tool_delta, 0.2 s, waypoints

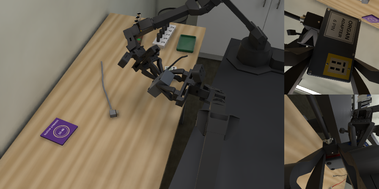R 68 772 903, 57 52 -63, 46 -84 -28, 24. L 73 734 850, -92 -7 39, -40 12 -91, 60. Camera 929, 0 69 73, 100 0 0

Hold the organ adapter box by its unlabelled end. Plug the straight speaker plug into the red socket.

R500500500500500501490 L500500500500500500490
